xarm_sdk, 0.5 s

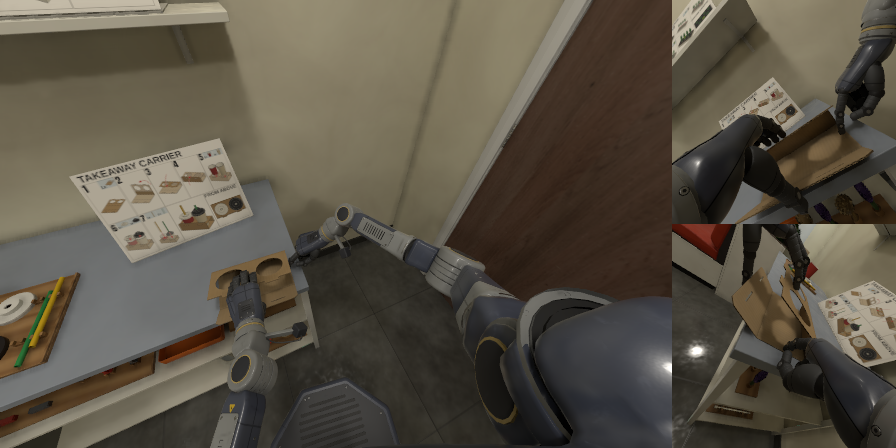R 526 -20 -2, 1 16 -99, 6 99 16, 0, tips 33 78 95, 28 110 121, 6 40 64, -10 37 59, -22 37 55. L 424 130 65, 60 9 -80, -79 -12 -60, 91, tips 14 14 122, 21 -92 125, 4 -91 125, -13 -93 122, -27 -96 107. Base. Camera 106 -19 657, 64 -16 -75, -24 -97 0
right.set_servo_cartesian([525.6, -19.5, -1.7, 170.7, 0.1, 176.8])
right.set_gripper_position(0)
right.move_thumb(33.2, 77.7, 94.6)
right.move_index(28.4, 110.4, 121.1)
right.move_middle(5.6, 40.1, 63.6)
right.move_ring(-9.5, 37.4, 59.1)
right.move_little(-21.8, 37.3, 54.8)
left.set_servo_cartesian([423.9, 130.3, 64.9, -143.0, 0.0, -81.4])
left.set_gripper_position(805)
left.move_thumb(14.4, 14.2, 122.2)
left.move_index(20.9, -92.1, 125.1)
left.move_middle(4.0, -91.3, 124.8)
left.move_ring(-12.5, -92.5, 121.7)
left.move_little(-27.5, -95.7, 106.6)
base.move(0.0, 0.0, 0.0)

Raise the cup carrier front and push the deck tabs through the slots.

right.set_servo_cartesian([524.4, -22.6, -11.8, 173.2, 0.2, 177.4])
right.move_thumb(33.1, 77.7, 95.3)
right.move_index(28.4, 91.6, 126.0)
right.move_middle(5.6, 40.1, 63.5)
right.move_ring(-9.5, 37.5, 59.2)
right.move_little(-21.5, 37.4, 55.1)
left.set_servo_cartesian([438.5, 132.5, 64.2, -159.1, 0.3, -81.2])
left.set_gripper_position(565)
left.move_thumb(15.5, -8.7, 127.4)
left.move_index(21.0, -83.1, 126.7)
left.move_middle(4.0, -90.8, 125.8)
left.move_ring(-12.5, -90.6, 121.7)
left.move_little(-27.6, -92.0, 107.9)
